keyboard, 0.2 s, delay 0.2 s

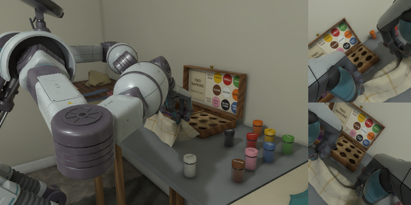R 86 365 984, 3 100 3, 79 -4 62, 0, tips 23 56 150, 31 68 153, 6 68 153. L 3 364 1121, 5 100 2, -91 5 -41, 0, tips 23 -54 151, 31 -70 154, 6 -67 152. Base. Camera 497, -1 28 96, 100 4 0

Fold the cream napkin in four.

R> d2 r11 w8 i1 l1 L> d1 r10 w8 l1
